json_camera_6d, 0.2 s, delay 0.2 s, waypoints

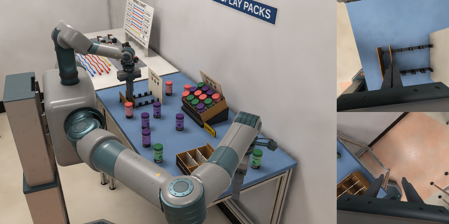R 234 258 1152, 0 85 53, -34 50 -80, 66. L -221 -92 1992, 0 85 53, 89 -24 39, 2. Base. Camera 1025, 0 -85 -53
{"right": {"position": [0.234, 0.258, 1.152], "rotation": [0.940, 0.180, -0.291, -0.342, 0.496, -0.798], "gripper": 0.066}, "left": {"position": [-0.221, -0.092, 1.992], "rotation": [-0.463, -0.468, 0.753, 0.886, -0.242, 0.395], "gripper": 0.002}, "base": [0.000, 0.000, 0.000]}

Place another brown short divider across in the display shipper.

{"right": {"position": [0.234, 0.258, 1.152], "rotation": [0.942, 0.174, -0.287, -0.336, 0.497, -0.800], "gripper": 0.066}, "left": {"position": [-0.217, -0.153, 1.945], "rotation": [-0.463, -0.469, 0.752, 0.886, -0.249, 0.391], "gripper": 0.000}, "base": [0.000, 0.000, 0.001]}
